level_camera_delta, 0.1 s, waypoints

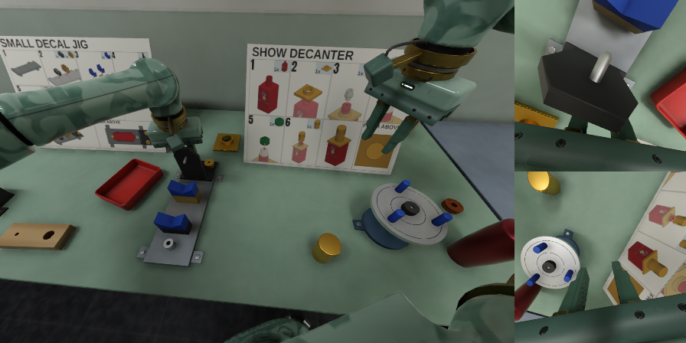R 228 225 263, 0 100 0, -52 0 86, 34. L -190 369 345, 0 100 0, -99 0 -16, 25. Base. Camera 1208, 0 77 64, 100 0 0

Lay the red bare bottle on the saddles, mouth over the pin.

R499501500500499499500 L500500500500557500492 B500500500
